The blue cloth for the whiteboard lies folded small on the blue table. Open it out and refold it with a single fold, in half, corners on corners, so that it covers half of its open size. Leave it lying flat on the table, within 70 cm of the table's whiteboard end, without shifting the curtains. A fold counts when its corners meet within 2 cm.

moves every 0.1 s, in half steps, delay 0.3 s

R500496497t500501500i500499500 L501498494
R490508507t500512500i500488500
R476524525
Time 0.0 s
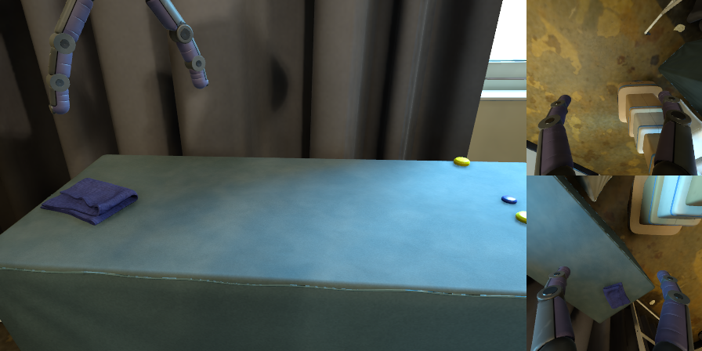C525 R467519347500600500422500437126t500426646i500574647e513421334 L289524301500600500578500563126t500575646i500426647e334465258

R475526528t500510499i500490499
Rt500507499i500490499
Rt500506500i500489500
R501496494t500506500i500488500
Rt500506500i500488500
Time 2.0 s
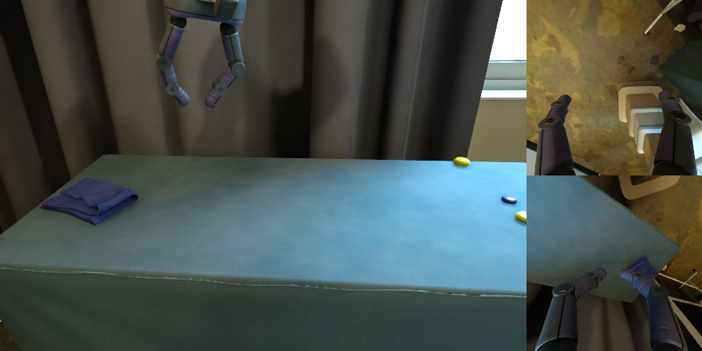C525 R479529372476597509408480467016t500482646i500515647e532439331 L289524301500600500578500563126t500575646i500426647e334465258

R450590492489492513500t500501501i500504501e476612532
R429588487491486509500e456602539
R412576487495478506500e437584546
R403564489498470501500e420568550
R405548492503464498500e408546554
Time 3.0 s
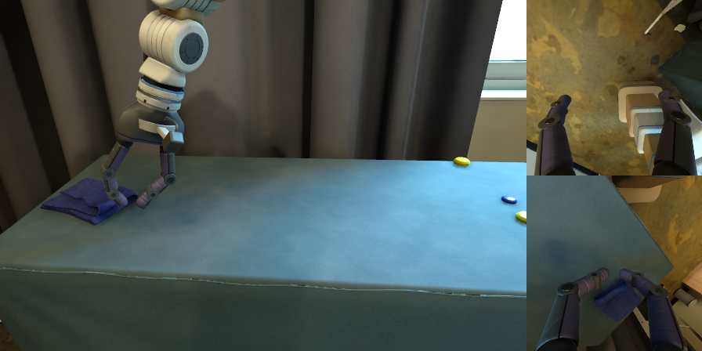C525 R448567372465593489424465446013t500485646i500515646e514481347 L289524301500600500578500563126t500575646i500426647e333465258

R465476537523474484500e424468521
R472470540521476485500e429468514
R480470537519480486500e443474509
R485474528516486488500e458478503
R491480519511492492500e467484502
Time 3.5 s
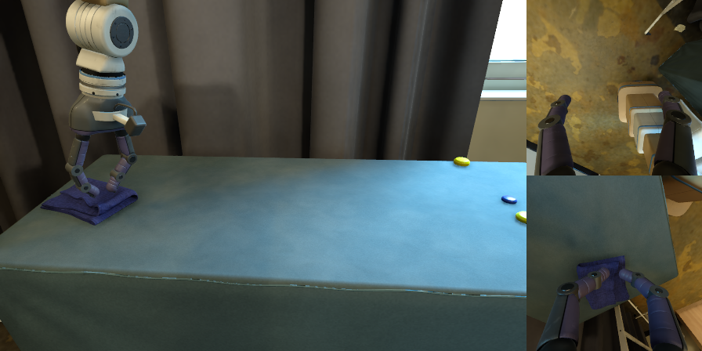C525 R435564382481598498441487420013t500485646i500515646e492475355 L289524301500600500578500563126t500575646i500426647e334465258

R496486508e480488500
R499494498e492500499 L504498492
Re494504499
R500496497
hold
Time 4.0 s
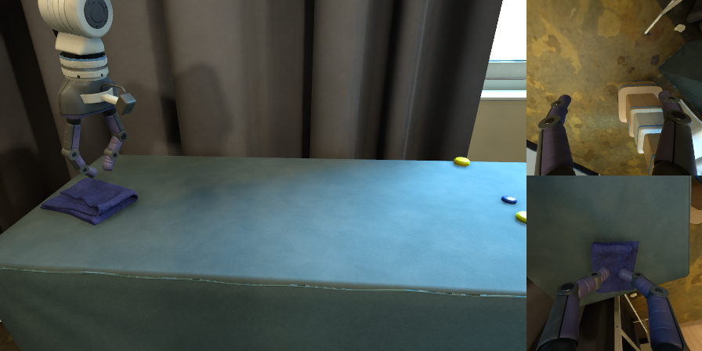C525 R432560388488599507448499415013t500485646i500515646e483470356 L289524301500600500578500563126t500575646i500426647e334465258

R500508497t500502499i500498499
R500536497t500505498i500493498
R500554500t500501500i500499500
R500546500503498500500t500504499i500495499
R500534497t500498501i500503501
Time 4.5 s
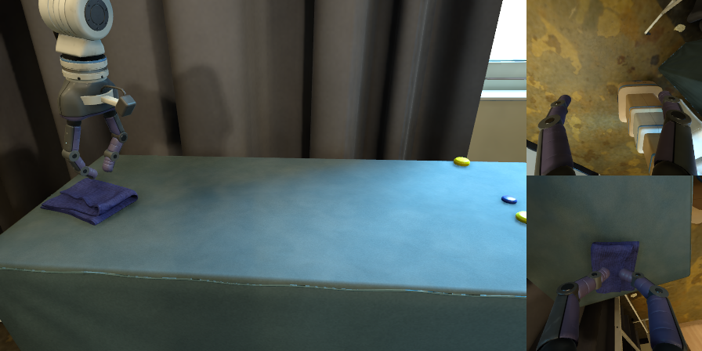C525 R432562389488599507448499415011t500486646i500514646e482470356 L289524301500600500578500563126t500575646i500426647e334465258

R499524496i500503501
R499520496t500497501
R500516497
R502512496
R500506497
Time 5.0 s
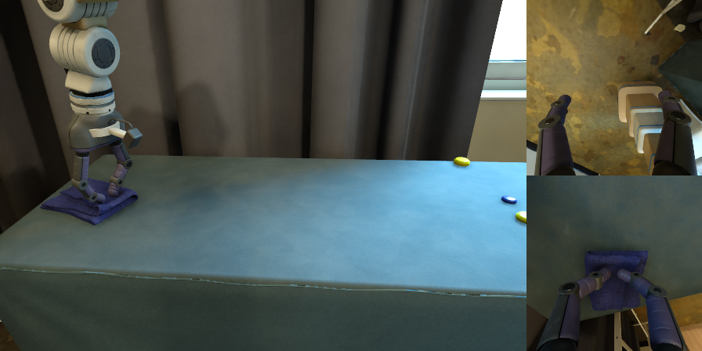C525 R432573389488599507448500414010t500487646i500513646e479477355 L289524301500600500578500563126t500575646i500426647e334465258

Ri500501501
Rt500498501 L502498496
hold
hold
R511502487498500497500t500493502i500506502
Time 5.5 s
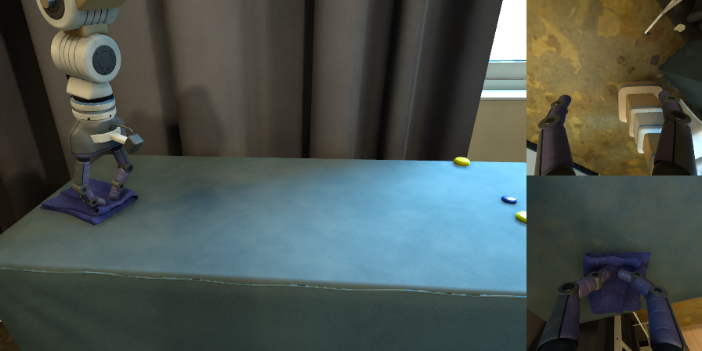C525 R432575389488599508448500414010t500487645i500513646e479478355 L289524300500600500578500563126t500575646i500426647e334465258

R522498479495500494500t500492502i500507502
R535498470493500490500t500492501i500509502
R540498464493500490500t500492501i500509502
R542500462492498489500i500509502
R541500465493498487500
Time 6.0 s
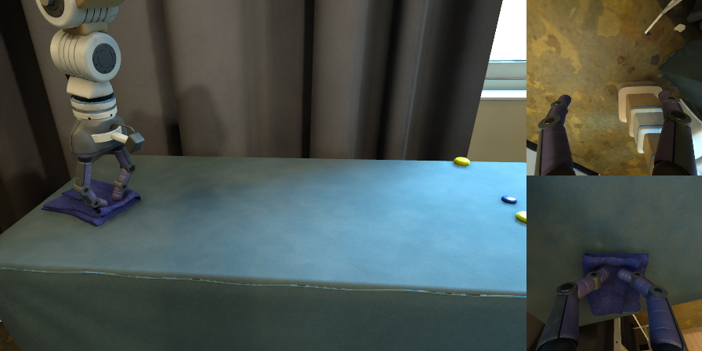C525 R434574387491599506449500414014t500483646i500514646e479478355 L289524301500600500578500563126t500575646i500426647e334465258

R544500466495494489500
R545500467495488494500t500499500i500502500
R549500469498484497500t500505499i500493498
R551500471499484498500t500509497i500486495e539490496
R549500472499482498500t500513495i500480492
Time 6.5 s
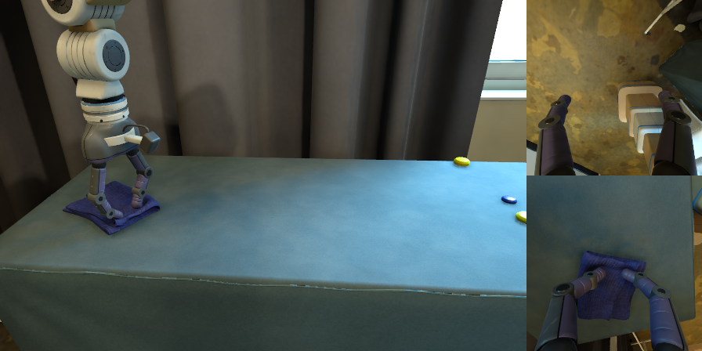C525 R445574379499600501452500412023t500479646i500519647e485477355 L289524301500600500578500563126t500575646i500426647e334465258

R546498474499480498500t500510497i500486495
R548498478500478500500t500504499i500496499
R549496482498476501500t500501501i500500501
R549498487499476498500t500500501i500501501
R549498489499478498500t500499501i500502502
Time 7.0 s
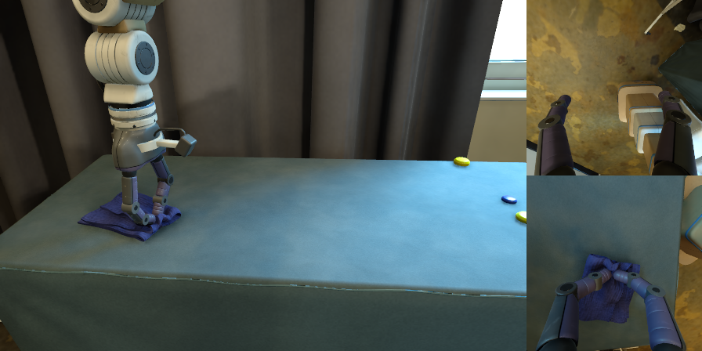C525 R457574373500600500467500406002t500488643i500507643e497475354 L289524301500600500578500563126t500575646i500426647e334465258

R549498492500480500500
R546496496500484500500t500499501i500502501
R532480497
R511464495t500499501i500502501
R493462490
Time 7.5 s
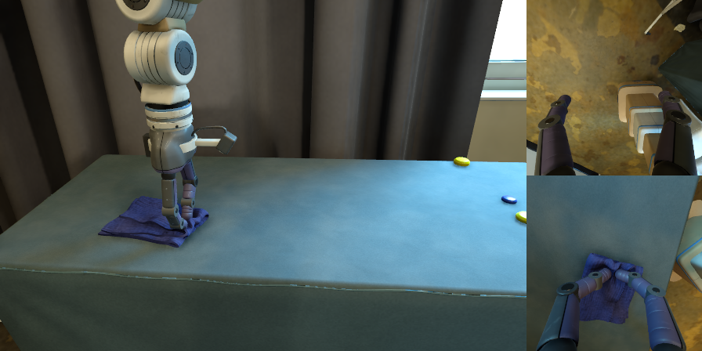C525 R470574370500600500487500401005t500487645i500509645e509473351 L289524301500600500578500563126t500575646i500426647e334465258

R482466481500502500500t500495501i500508502
R476474473500506500500i500507501
R473480470500506500500t500496500
R480488480
hold
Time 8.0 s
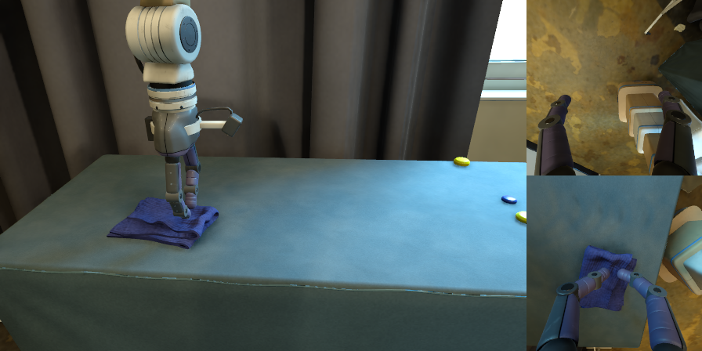C525 R470567368500600500488500401013t500484646i500514646e513470349 L289524301500600500578500563126t500575646i500426647e334465258

R498498497i500501500
hold
R498498497500502500500t500497500i500503500
R488510501502512499500
R478524504504524499500
R476528505504528499500
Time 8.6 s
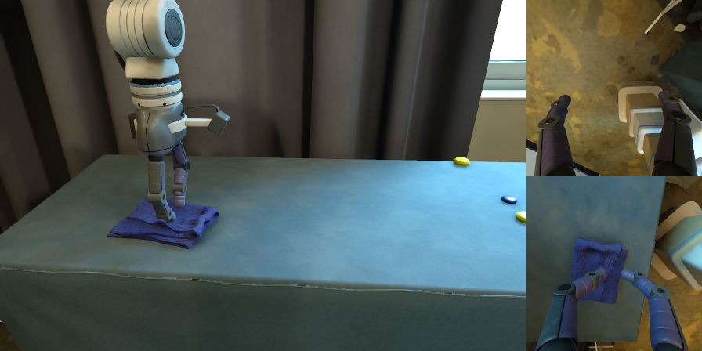C525 R467566365500600500486500401020t500481646i500518647e512470350 L289524301500600500578500563126t500575646i500426647e334465258

R478528504503524500500
R487522502502514499500
R494514499
R500506497
hold
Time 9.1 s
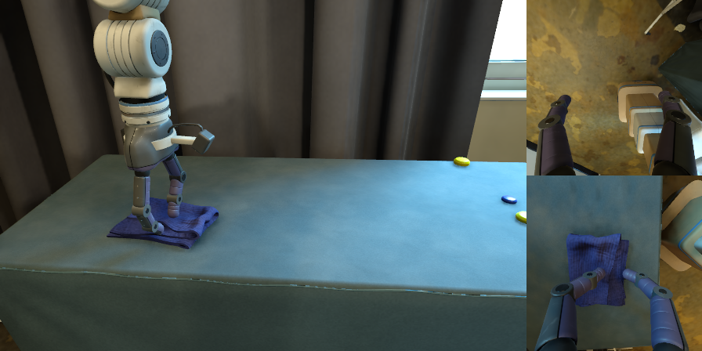C525 R462572366501600502468502405025t500478646i500520647e506473352 L289524301500600500578500563126t500575646i500426647e334465258

hold
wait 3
Rt500504500i500495500
hold
Rt500504500i500495500
Rt500505500i500495500
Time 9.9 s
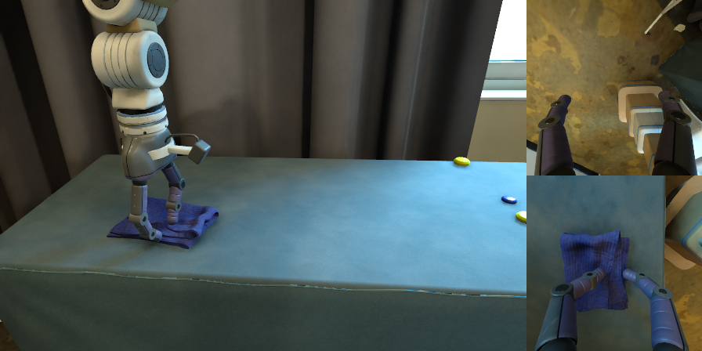C525 R462574366501600502466503406025t500479646i500521647e504474352 L289524301500600500578500563126t500575646i500426647e334465258

Rt500505500i500495500
Rt500505500i500495500
Rt500505500i500495500
Rt500505500i500494500
Rt500506500i500494500
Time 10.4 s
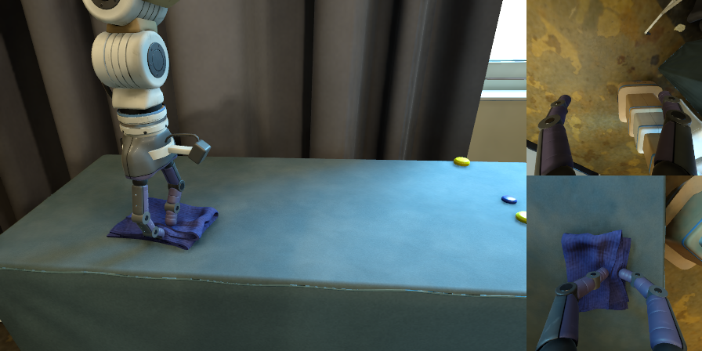C525 R462574366501600502466503406013t500484646i500514647e504474352 L289524301500600500578500563126t500575646i500426647e334465258

Rt500506499i500494499
R499498496t500502499i500493499
Ri500492499
hold
Rt500512495i500485492
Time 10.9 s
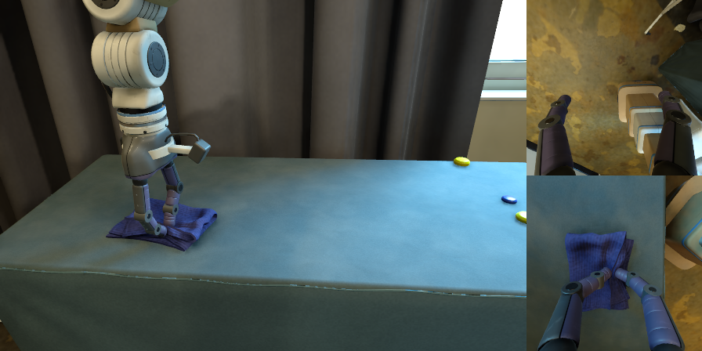C525 R462574366501600502466503406004t500487647i500508648e504474352 L289524301500600500578500563126t500575646i500426647e334465258

Rt500525488i500468479
Rt500536478i500457463
Rt500536477i500455461
Ri500455462
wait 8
R500494497
R501484502
R502476503
R502472503e501482502
R502472503
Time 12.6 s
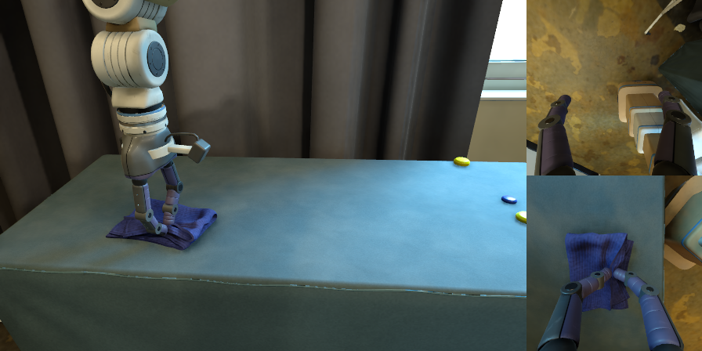C525 R462574366501600502466503406000t500489646i500506647e504474352 L289524301500600500578500563126t500575646i500426647e334465258

hold
R500492500
hold
hold
hold
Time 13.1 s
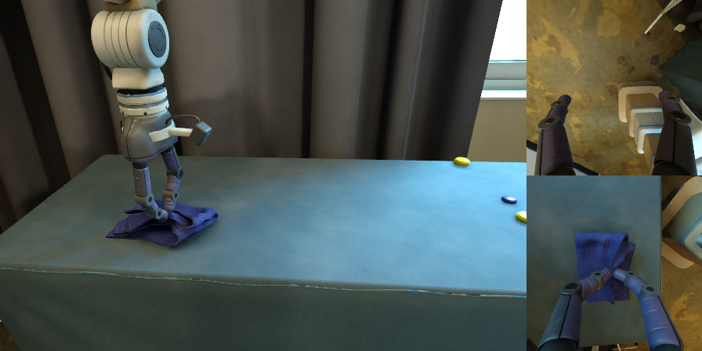C525 R462569368501600502466503406000t500489646i500506647e505471352 L289524301500600500578500563126t500575646i500426647e334465258

hold
R499496496
R499494496
R499494496
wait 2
R506480523
R515464548501498502500
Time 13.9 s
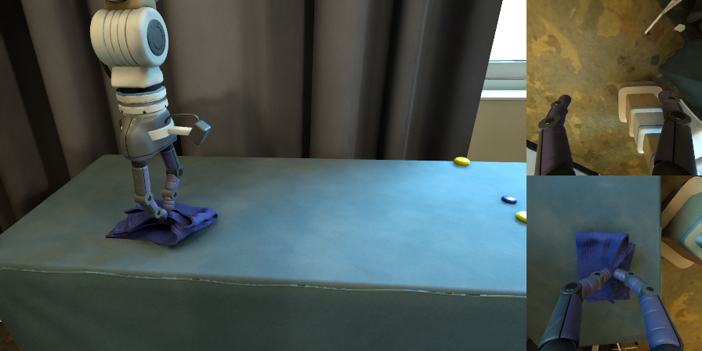C525 R462568368501600502466502406000t500489646i500506647e505471352 L289524301500600500578500563126t500575646i500426647e334465258

R518464563503496500500
R521476566503496500500
R520492569503496500500
R520508565503496500500
R517526562503496500500
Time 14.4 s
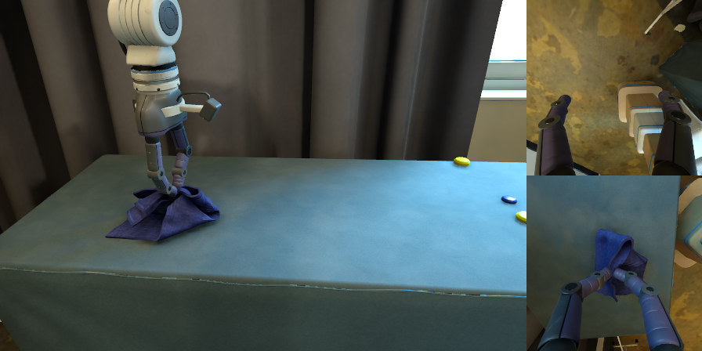C525 R465563379500600503468503405000t500489646i500506647e506469352 L289524301500600500578500563126t500575646i500426647e334465258

R516538553503494500500
R510542535
R507540517504496499500
R504524505
hold
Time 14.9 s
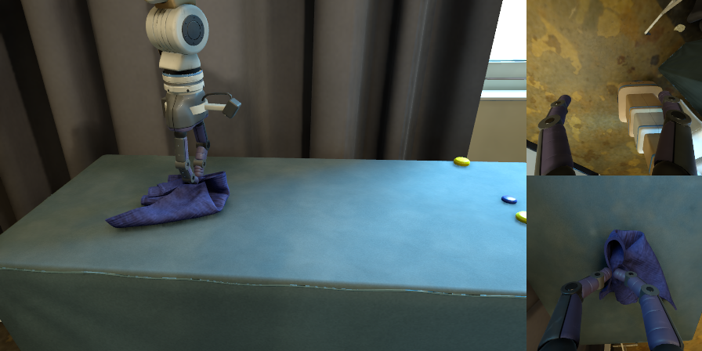C525 R470569395499600503472503404000t500489646i500506647e499471354 L289524301500600500578500563126t500575646i500426647e334465258

hold
hold
hold
R496472484497502500500
R491448470494502499500
R487442458493502500500
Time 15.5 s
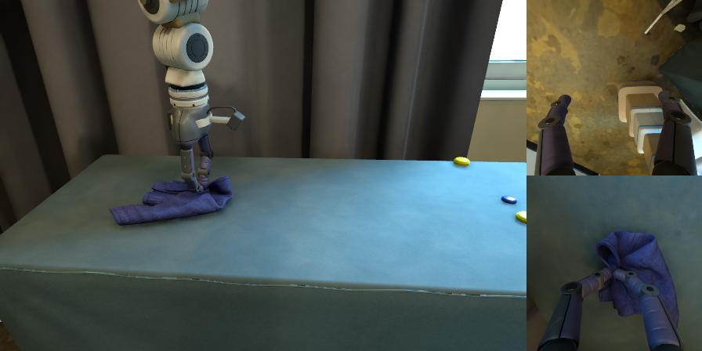C525 R470574397500600505473505404000t500489646i500506647e496475354 L289524301500600500578500563126t500575646i500426647e334465258

R484450450493502500500
R480464441
R479482436497504500500e512490499
R479500434
R482514437
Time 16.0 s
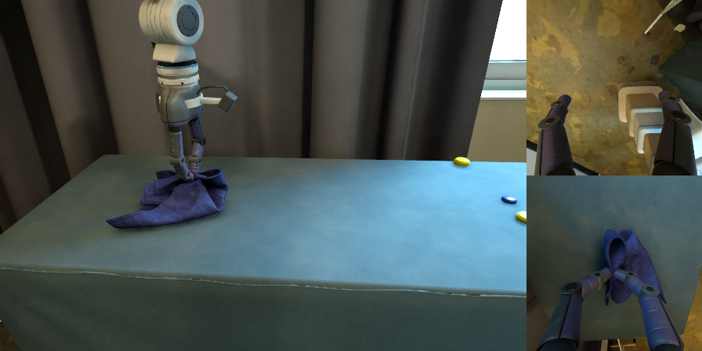C525 R468564390500600501472501404000t500489646i500506647e501469354 L289524301500600500578500563126t500575646i500426647e334465258

R485526449500502500500
R489534461
R491536470
R494534477500502500500
R496520484
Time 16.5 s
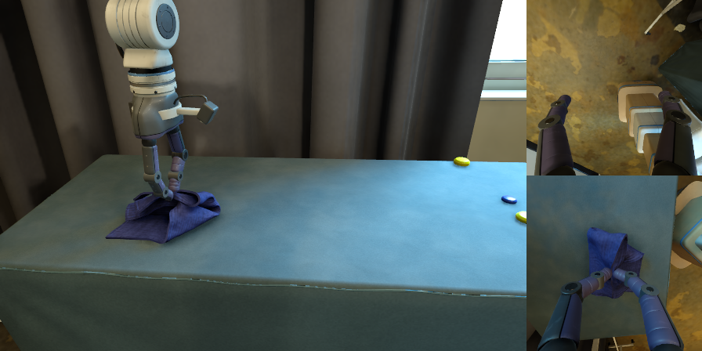C525 R463565374500600500469500405000t500489646i500506647e505470353 L289524301500600500578500563126t500575646i500426647e334465258

hold
hold
hold
hold
R497498490
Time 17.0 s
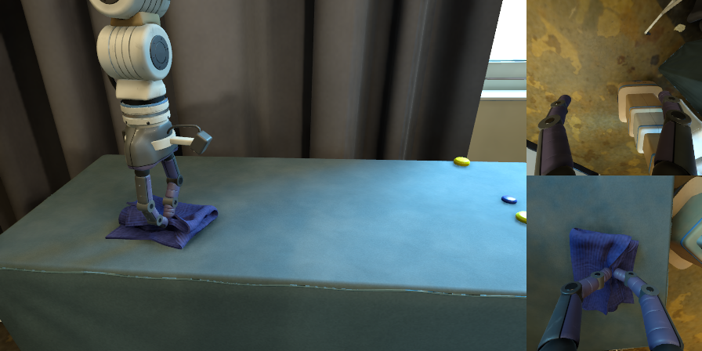C525 R461573370500600500468500405000t500489646i500506647e504473353 L289524301500600500578500563126t500575646i500426647e334465258

R494500482
R492500479
R493500480
R497500485
hold
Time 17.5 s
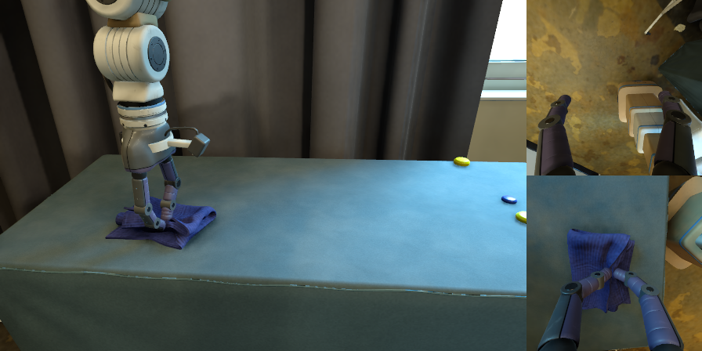C525 R461573367500600500468500405000t500489646i500506647e504473353 L289524301500600500578500563126t500575646i500426647e334465258

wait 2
R499496498
Rt500530481i500460468
Rt500514492i500481487
Rt500496498i500507497
Rt500490500i500515499
Rt500488501i500516500
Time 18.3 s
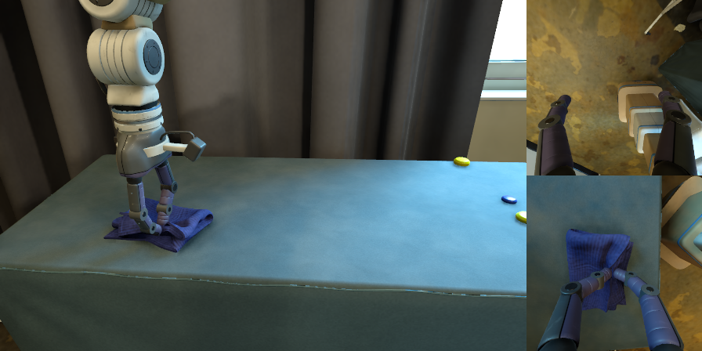C525 R460573366500600500468500405000t500489646i500506647e503474353 L289524301500600500578500563126t500575646i500426647e334465258

hold
Rt500497501i500504501
Rt500501500
R500480497t500501500
R500456497i500499500
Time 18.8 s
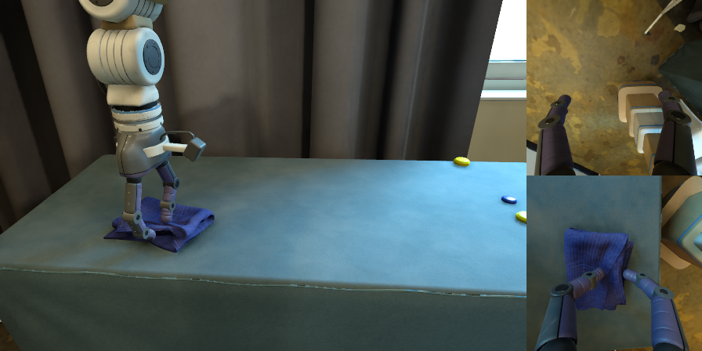C525 R460573366500600500468500405028t500477646i500522646e503474353 L289524301500600500578500563126t500575646i500426647e334465258

R488454501
R471470511
R471484511
R485492503
hold
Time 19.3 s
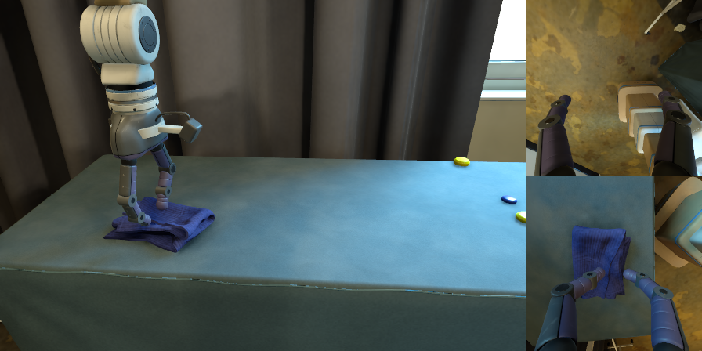C525 R458567366500600500468500405026t500478646i500521647e504471353 L289524301500600500578500563126t500575646i500426647e334465258

hold
R504498495500504500500t500501500i500499500
R521500488500520500500t500503499i500495499
R540502476500538500500t500508497i500488496
R549504469500546500500t500503499i500495499
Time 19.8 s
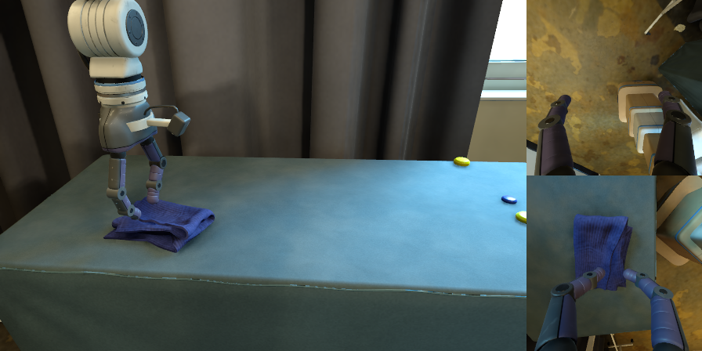C525 R455566368500600500468500405026t500478646i500521647e501471354 L289524301500600500578500563126t500575646i500426647e334465258

R549504469500546500500t500499501i500503501
R530500481500528500500e523494491
R510498493500510500500
hold
Rt500499500
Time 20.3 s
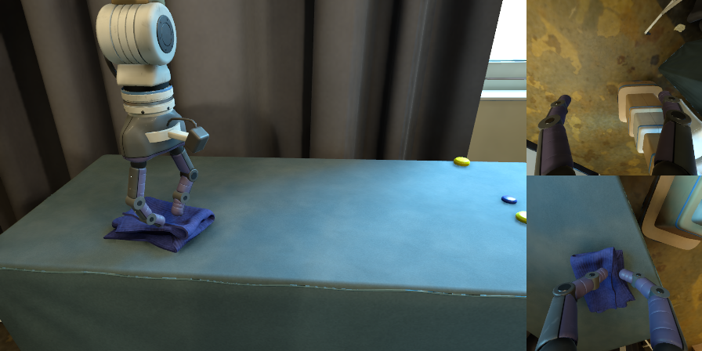C525 R466567362500600500438500422018t500482645i500516646e510472350 L289524301500600500578500563126t500575646i500426647e334465258

R500498497500498500500
R496510501503488498500
R492522503508480494500
R491522501506484495500
R496514498
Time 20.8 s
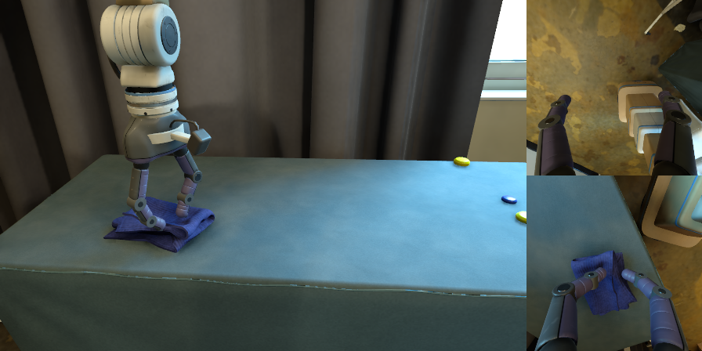C525 R466568362500600500438500422022t500480646i500519646e511471350 L289524301500600500578500563126t500575646i500426647e334465258

R499506498
hold
hold
R500496497
hold
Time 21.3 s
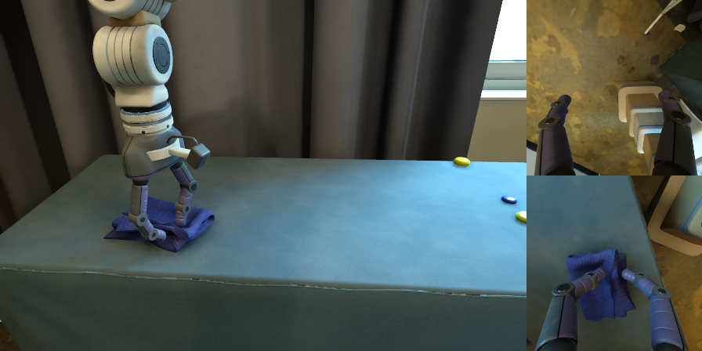C525 R465573363502600503445504417022t500480646i500519646e508473351 L289524301500600500578500563126t500575646i500426647e334465258

hold
Rt500505500i500496500
hold
Ri500495500
Rt500505500i500495500
Ri500495500
Rt500505500i500495500
Rt500505500i500495500
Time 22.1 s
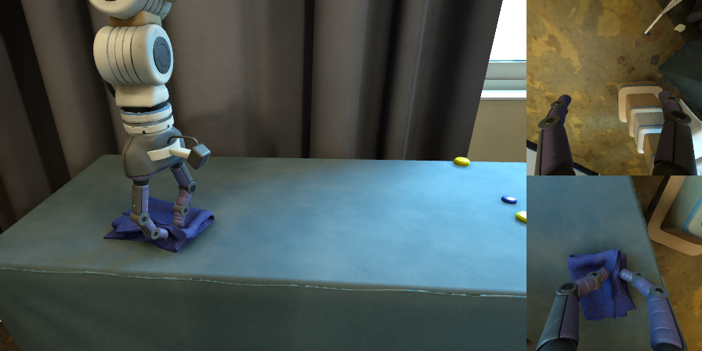C525 R465572363502600504445504417013t500485646i500515646e508473351 L289524301500600500578500563126t500575646i500426647e334465258

Rt500505500i500495500
Rt500505500i500495500
Rt500506499i500493499
Rt500507499i500492499
Rt500511495i500486493
Rt500524487i500467481
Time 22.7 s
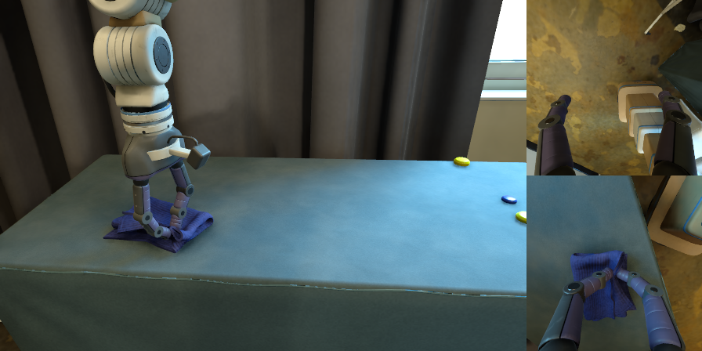C525 R465572363502600504445504417003t500491647i500510648e508473351 L289524301500600500578500563126t500575646i500426647e334465258

Rt500534477i500454465
Rt500536475i500452461
hold
Ri500452462
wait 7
R500494497
R500484500
R501476502
R502472503
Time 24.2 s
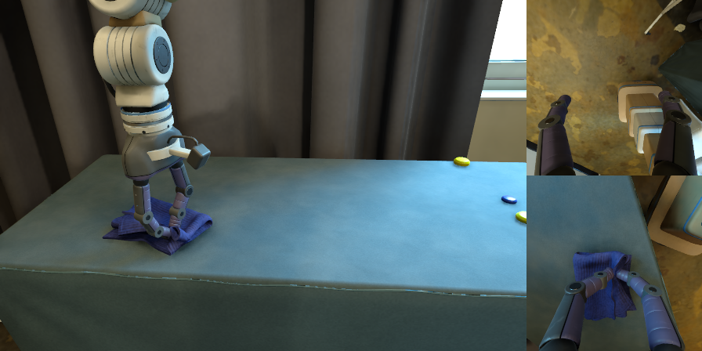C525 R465572363502600504445504417000t500492647i500509648e508473351 L289524301500600500578500563126t500575646i500426647e334465258

R501474502
R502482499
hold
hold
hold
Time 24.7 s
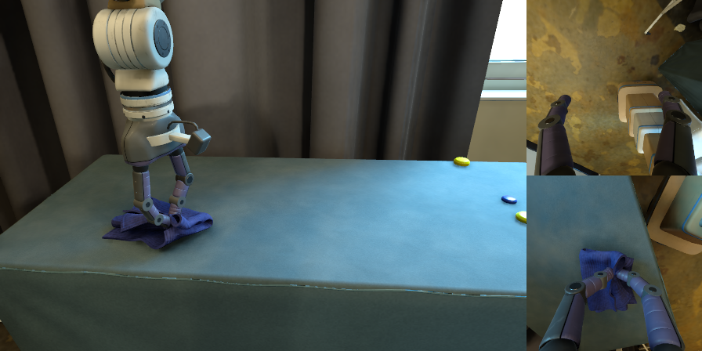C525 R465568364502600504445504417000t500492647i500509648e509471351 L289524301500600500578500563126t500575646i500426647e334465258

R500496500
R504486512498496501500
R509474526495494504500
R513472532495494504500
R513476535497494502500
R514480537498494501500
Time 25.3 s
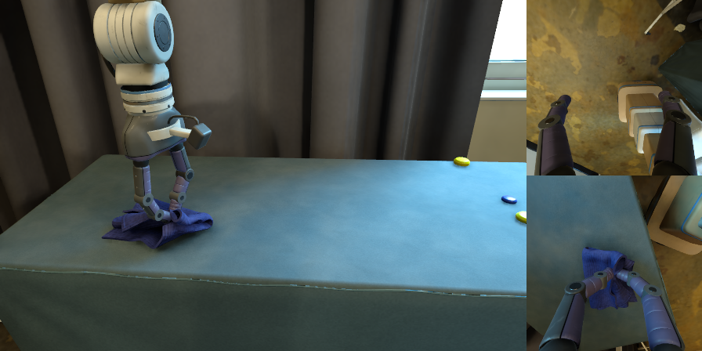C525 R466566365502600503446504416000t500492647i500509648e510470351 L289524301500600500578500563126t500575646i500426647e334465258

R516484536500494500500
R510490520
R504494505
hold
hold
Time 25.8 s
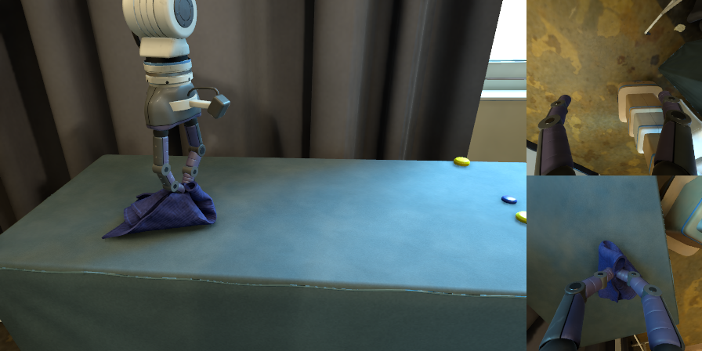C525 R470561375500600500451500413000t500493647i500509648e511468350 L289524301500600500578500563126t500575646i500426647e334465258

hold
hold
R491504474500504500500
R482514451500506500500
R480520445500504500500
R481524450500502500500
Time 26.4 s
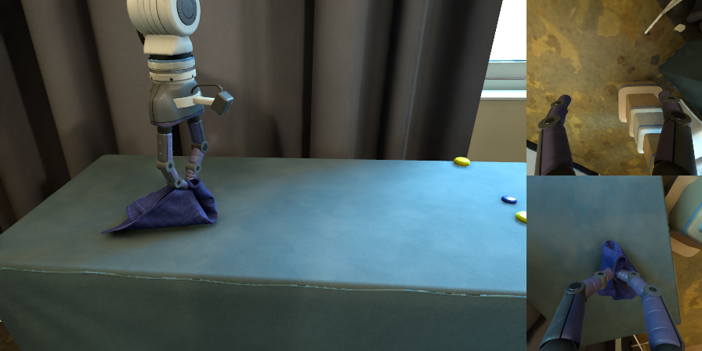C525 R470561376500600500451500413000t500493647i500509648e511468350 L289524301500600500578500563126t500575646i500426647e334465258

R485528459500502500500
R487530465
R490528473
R496524481
R499514488
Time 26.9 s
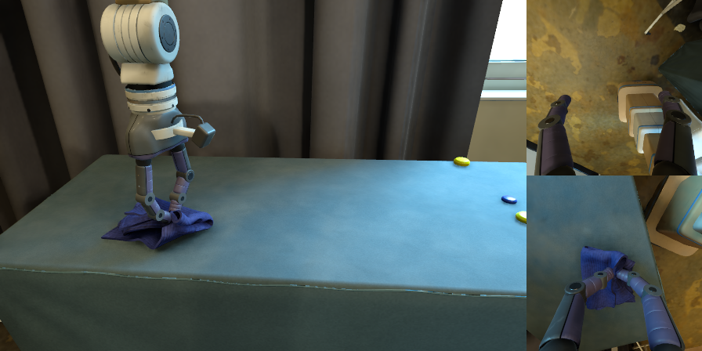C525 R465568364500600500448500415000t500493647i500509648e510471351 L289524301500600500578500563126t500575646i500426647e334465258

hold
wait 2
Rt500531479i500456467
Rt500515490i500474484
Rt500495497i500500496
Rt500489499i500510499
